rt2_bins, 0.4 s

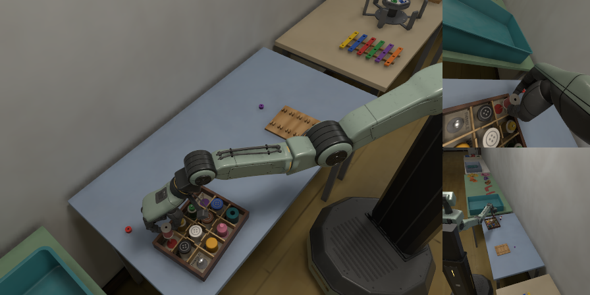R 896 -145 115, 0 0 -100, 97 -26 0, 14, tips 20 31 148, 22 75 150, 8 54 76, -13 52 68. Base. Camera 916 355 1025, -25 -59 -77, -90 43 -4

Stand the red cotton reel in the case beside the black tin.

0 129 127 122 127 127 128 255 128 128 128 128 128 128 128 128 128 128 128 128 128 128 128
